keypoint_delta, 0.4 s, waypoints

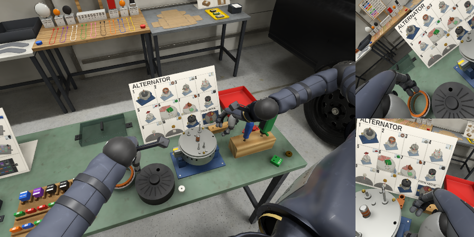R 152 635 554, -40 91 -13, -19 6 98, 36, tips 15 22 124, 23 73 126, 6 73 125, -10 40 66, -22 39 60. L -160 567 366, 0 100 0, 28 0 -96, 48, tips 15 -14 124, 24 -77 125, 6 -78 125, -10 -40 66, -21 -39 60. Base. Camera 804, -3 71 70, 100 4 0

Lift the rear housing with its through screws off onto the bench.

R495510494488495506494496492t501506499i500495500m500495499r500500499l500500500 L564541566498500506501499494t500496500i500502500m500503500r500500500l500499500 B500500500
